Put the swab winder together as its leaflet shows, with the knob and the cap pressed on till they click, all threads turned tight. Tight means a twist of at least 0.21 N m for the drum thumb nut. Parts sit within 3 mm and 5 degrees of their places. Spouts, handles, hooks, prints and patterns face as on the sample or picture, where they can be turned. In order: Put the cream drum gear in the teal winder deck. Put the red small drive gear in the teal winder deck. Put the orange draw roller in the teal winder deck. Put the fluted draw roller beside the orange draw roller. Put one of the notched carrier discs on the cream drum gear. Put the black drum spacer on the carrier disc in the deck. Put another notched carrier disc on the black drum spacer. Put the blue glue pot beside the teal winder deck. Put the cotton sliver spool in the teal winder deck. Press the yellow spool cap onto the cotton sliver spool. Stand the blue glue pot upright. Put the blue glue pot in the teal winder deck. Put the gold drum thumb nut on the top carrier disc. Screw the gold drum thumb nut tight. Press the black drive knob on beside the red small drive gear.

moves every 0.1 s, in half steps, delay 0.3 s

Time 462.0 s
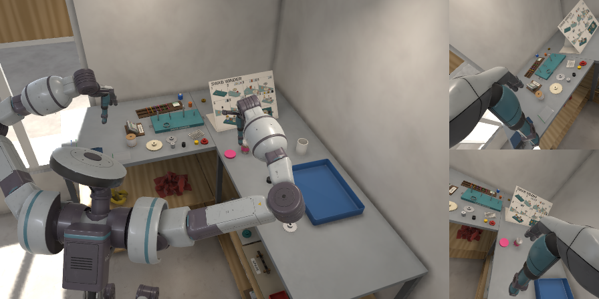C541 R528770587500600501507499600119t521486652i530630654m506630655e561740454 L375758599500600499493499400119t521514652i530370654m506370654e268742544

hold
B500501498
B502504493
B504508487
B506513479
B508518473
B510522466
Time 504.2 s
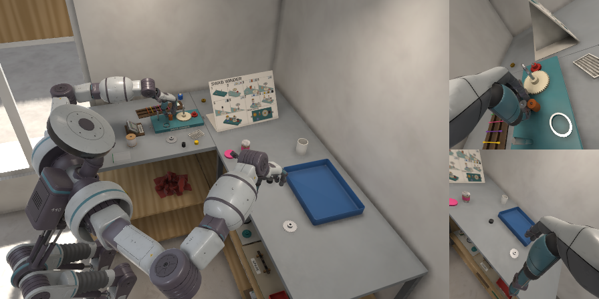C541 R551770499500600501578499563119t521486652i530630654m506630655e475740384 L426838708499600502428501430016t521462653i534426654m509425654e295783662

Lt500501500i500499500m500499500
Li500499500m500499500
Lt500502500i500498500m500498500
hold
L500498500
L500480500i500498500m500498500
L500460497t500499500i500497500m500498500
L504452482t501500500m500498500
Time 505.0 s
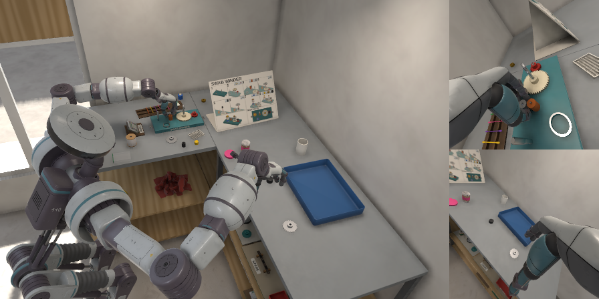C541 R551770499500600501578499563119t521486652i530630654m506630655e475740384 L426838708499600501428500430021t521464653i534423654m509422654e295783662

L506456462t501501500i500497500m500497500
L511470436497502500500
L514484416e500490500
L516502402e503490500
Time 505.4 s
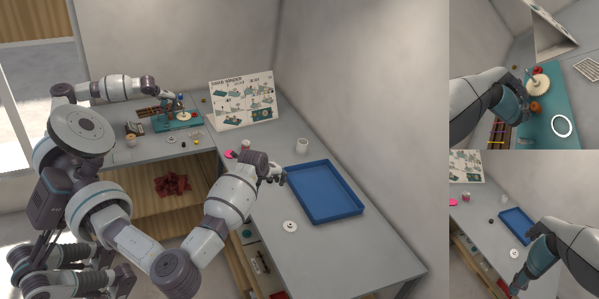C541 R551770499500600501578499563119t521486652i530630654m506630655e475740384 L427832707499600501428501430023t521464653i534421654m509420654e295782662

L516508399
L516516399498502501500
L516522402
L515528408497502500500
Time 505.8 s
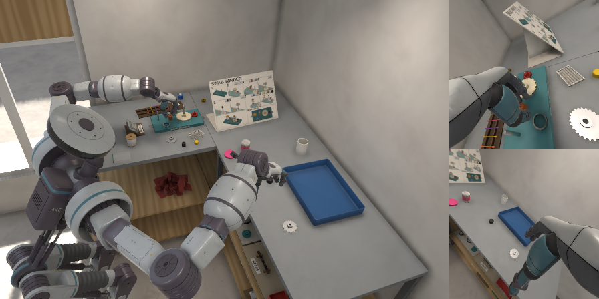C541 R551770499500600500578499563119t521486652i530630654m506630655e475740384 L429828691500600501428500431027t522465653i534419654m509418654e295780662

L512534417497502500500
L511536439e516504505
L507534460
L504522482
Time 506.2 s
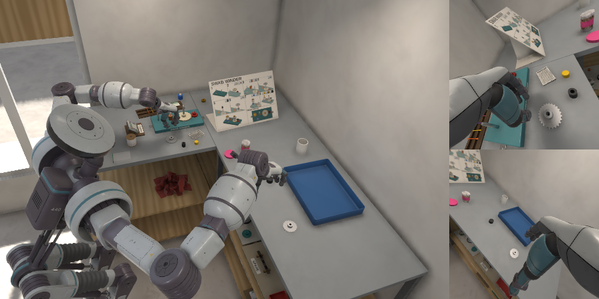C541 R551770499500600500578499563119t521486652i530630654m506630655e475740384 L433832671500600500427500432027t522465653i534419654m509418654e298781663

L501508494
hold
hold
L498512501
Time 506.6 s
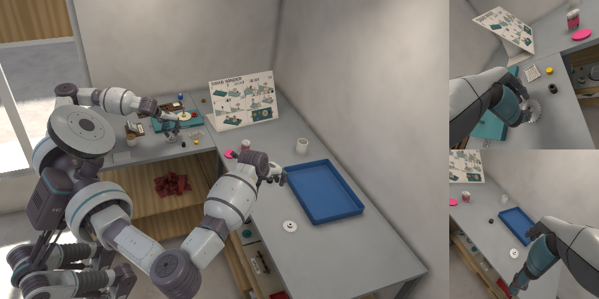C541 R551770499500600501578499563119t521486652i530630654m506630655e475740384 L434838661500600500427499432027t522465653i534419654m509418654e300782664

L498526501498502501500
L498532501
L501528502
L500518500
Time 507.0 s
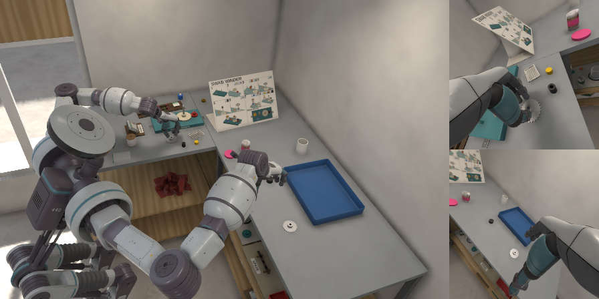C541 R551770499500600501578499563119t521486652i530630654m506630655e475740384 L434839661500600499427499432027t522465653i534419654m509418654e300783664

hold
hold
hold
Lt500498500i500502500m500503500
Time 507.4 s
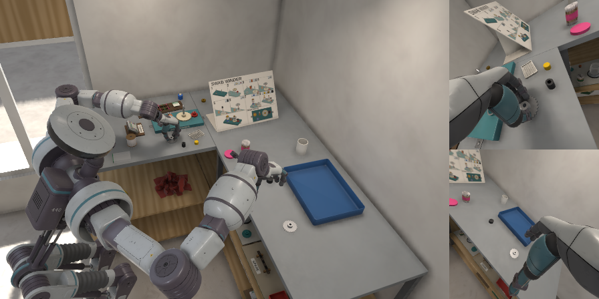C541 R551770499500600501578499563119t521486652i530630654m506630655e475740384 L434845661499600499426498433027t522465653i534419654m509418654e300785664

Lt500496500i500503500m500504500
Li500504500m500504500
Li500504500m500504500
Lt500503500i500504500m500504500
Li500504500m500504500
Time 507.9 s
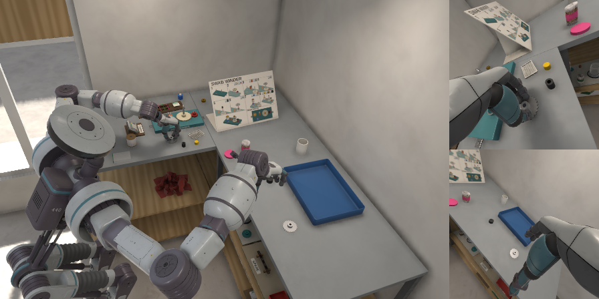C541 R551770499500600501578499563119t521486652i530630654m506630655e475740384 L434845661499600499426498433023t522464653i534420654m509420654e300785664

Li500504500m500505500
Li500504500m500505500
Li500504500m500505500
Lt500501501i500504500m500505500
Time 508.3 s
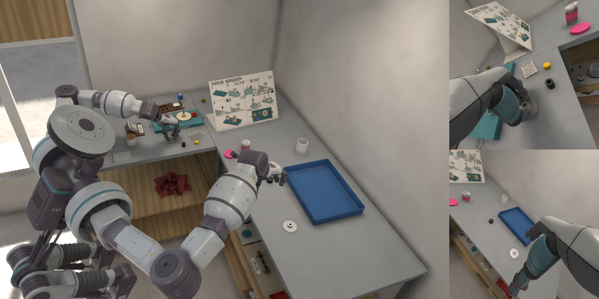C541 R551770499500600501578499563119t521486652i530630654m506630655e475740384 L434845661499600499426498433019t522464653i534425654m509425654e300785664

Li500504501m500499500
Li499505500
Lt500496499i499500499m500502499
Lt501490498i499501498m500505498
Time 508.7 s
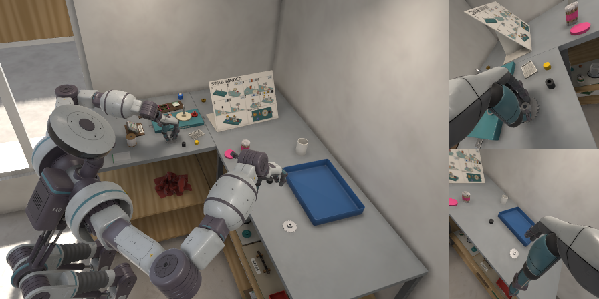C541 R551770499500600501578499563119t521486652i530630654m506630655e475740384 L434845661499600499426498433016t522467653i534430654m509430655e300785664

Lt501488497i499502498m500506498
Lt501491498m500504499
L501490502i499505499
L501474502t500492498m500505498
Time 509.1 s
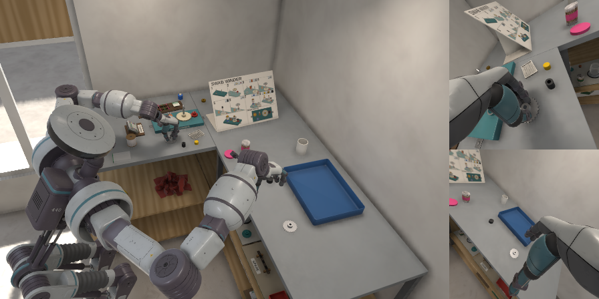C541 R551770499500600501578499563119t521486652i530630654m506630655e475740384 L434845661499600499426498433015t521466653i534431654m509431654e300785664

L504456512502498499500
L506442528502496499500t500491498
L512434546500494500500m499505498e510476503
L518430559500492500500t501490498e521474504
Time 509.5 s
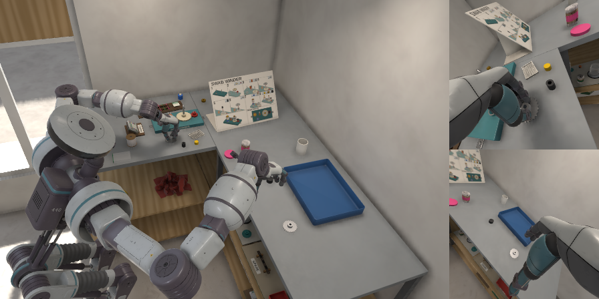C541 R551770499500600501578499563119t521486652i530630654m506630655e475740384 L434843661499600498426498433014t522465653i534431655m509431655e300784664

L521430570500492500500t501489497e526476505
L523434576500494500500t501488497i499505498m499506497e529480505
L522438579501494502500e529480505
L524442580503492500500e529482505
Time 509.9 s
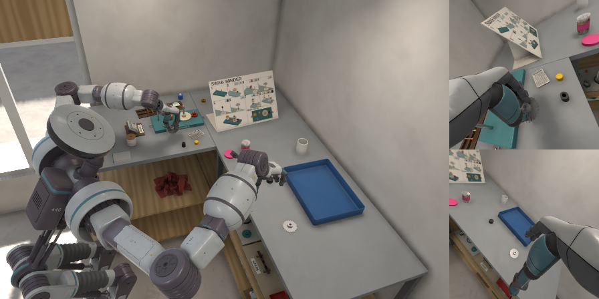C541 R551770499500600501578499563119t521486652i530630654m506630655e475740384 L436830670500600499429499430014t521465653i533431655m509431654e302780664

L525446582502492499500e536482505
L526452586502492499500
L524464585502494499500
L522482581503494500500
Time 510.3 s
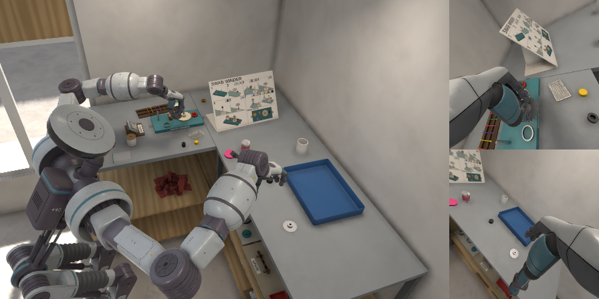C541 R551770499500600500578499563119t521486652i530630654m506630655e475740384 L441817686499600499432499426013t521464653i534431654m508432654e308776665

L518500567503494500500
L513524543
L506530521502496499500
L500518507
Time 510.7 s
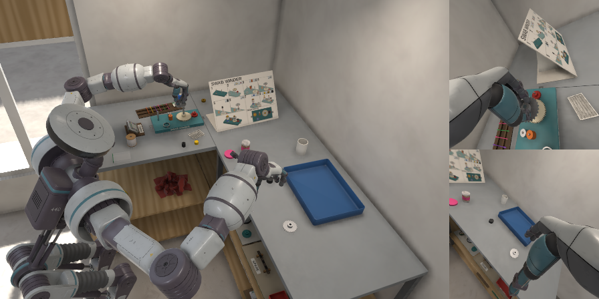C541 R551771499500600500578499563119t521486652i530630654m506630655e475740384 L446809704499600499436499423013t521464653i534431654m508432654e317774666

L500504500
hold
hold
hold
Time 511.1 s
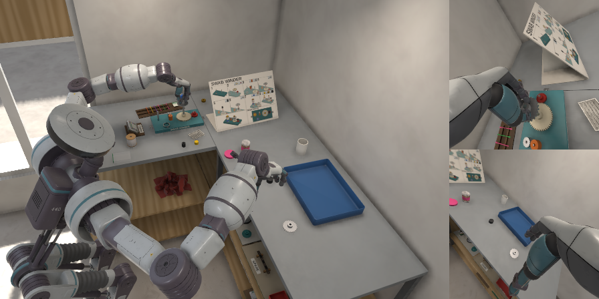C541 R551770499500600500578499563119t521486652i530630654m506630655e475740384 L448813710500600499438499421013t521464653i534431654m508432654e319775667

hold
L501502502
L504506505
L505510504500502500500
L504510502
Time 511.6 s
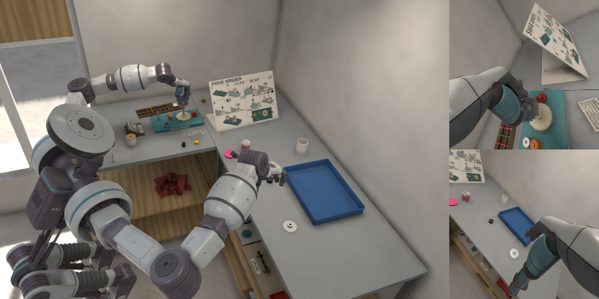C541 R551770499500600501578499563119t521486652i530630654m506630655e475740384 L448813710500600500438500421013t521464653i534431654m508432654e319776667

L503510500
L501508502
L500510500
L500510500
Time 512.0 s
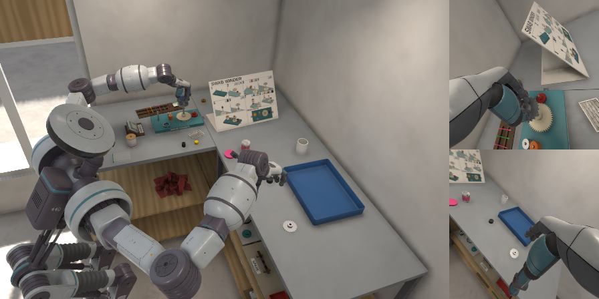C541 R551770499500600501578499563119t521486652i530630654m506630655e475740384 L449815710500600500437500422013t521464653i534431654m508432654e320776667

L500510500
L500510500
hold
hold
